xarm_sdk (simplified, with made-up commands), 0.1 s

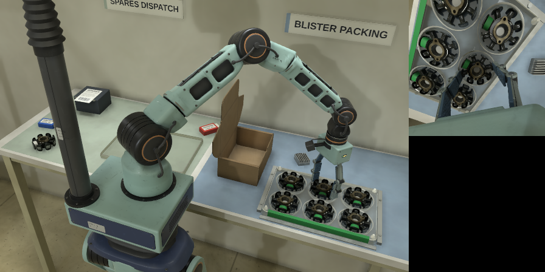R 390 -454 41, -2 0 -100, 71 70 -1, 86. Base. Camera -660 -422 897, 77 29 -56, 36 -93 1
arm.set_servo_cartesian([389.6, -454.3, 40.8, -179.3, -0.8, 134.8])
arm.set_gripper_position(529)
base.move(0.0, 0.0, 0.0)

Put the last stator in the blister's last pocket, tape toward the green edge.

arm.set_servo_cartesian([389.2, -453.5, 39.9, -179.3, -0.8, 134.8])
arm.set_gripper_position(609)
base.move(0.0, 0.2, 0.0)
